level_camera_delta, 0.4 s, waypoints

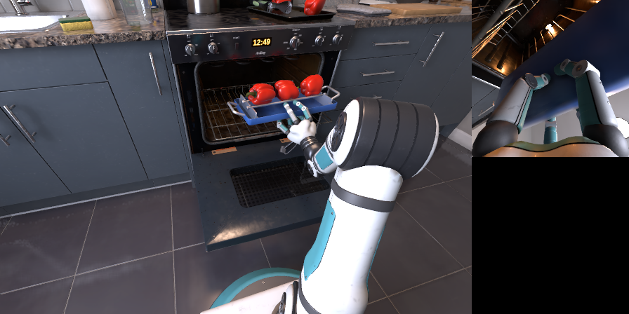R 210 400 721, -28 -27 92, 7 -96 -26, 36, tips 0 -14 149, 28 -15 147, 19 25 154, -19 28 154, -27 -15 147. Base. Head -16 41. Camera 1066, 0 66 75, 100 0 0

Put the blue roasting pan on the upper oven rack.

R500539501504500501485t500520489i496511498m499494499r501493499l505512497 B500500500
